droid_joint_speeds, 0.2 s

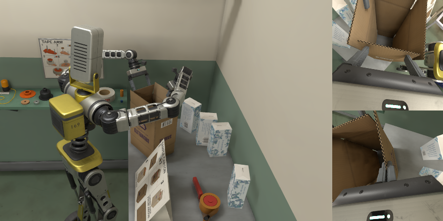R joints 99 26 -87 63 120 -88 -50, 536 -84 384, -11 46 -88, 99 1 -12, 3. L joints 98 43 -85 99 120 -69 -38, 446 59 393, -2 -61 -79, -100 4 0, 100. Torso joints 479. Base. Camera -600 -1293 1400, 56 61 -56, 76 -65 7

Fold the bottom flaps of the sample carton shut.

[0.00, 0.00, 0.00, 0.00, 0.00, 0.00, 0.00, 1.00, -0.01, -0.05, 0.00, 0.00, -0.03, 0.03, 0.04, 0.09, 0.000, 0.000, 0.000, 0.00]
